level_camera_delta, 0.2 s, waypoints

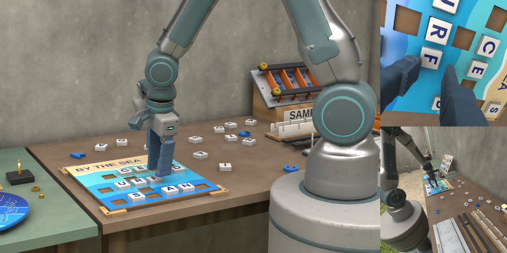R -82 482 1432, -8 98 17, -48 -19 86, 32. Base. Camera 528, 0 26 97, 100 0 0

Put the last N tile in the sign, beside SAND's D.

R524491533499494500505 B500500500
